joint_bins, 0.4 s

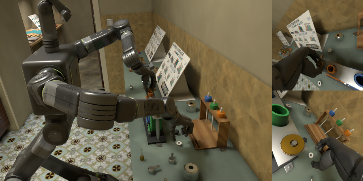R joints 106 52 -123 102 -105 31 -150, 526 -220 876, 0 1 -100, 87 50 0, 47, tips 15 16 124, 24 77 125, 6 78 125, -10 41 66, -21 39 59. L joints 112 17 -107 111 77 -100 136, 439 72 975, 0 0 -100, -71 -71 0, 24, tips 15 -27 124, 24 -66 126, 6 -66 125, -10 -40 66, -22 -39 59. Torso joints 278. Base. Camera 315 -964 1470, 5 90 -43, 99 -8 -7

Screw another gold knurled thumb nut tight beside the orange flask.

128 128 128 128 128 128 128 125 128 128 128 128 128 128 128 128 128 128 128 128 128 128 128 128 128 128 128 128 128 128 13 130 108 120 126 140 124 127 137 124 128 128 124 128 128 125 128 128 128 128
